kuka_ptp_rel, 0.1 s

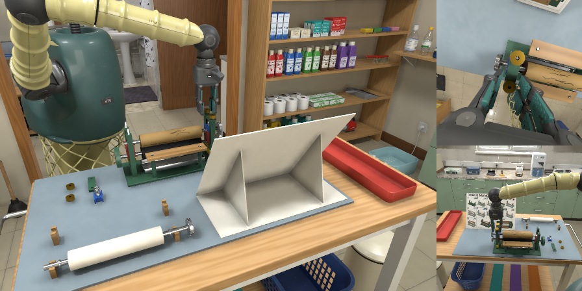R joints 129 16 59 93 -52 -74 92, 736 52 1063, 0 -1 -100, -52 -85 0, 33. Torso joints 555. Base. Camera 1389 -724 1439, -54 70 -46, 79 61 0

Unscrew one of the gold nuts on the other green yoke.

PTP_REL {A1 1.69, A2 -1.20, A3 -2.59, A4 -0.06, A5 2.47, A6 1.63, A7 10.34}
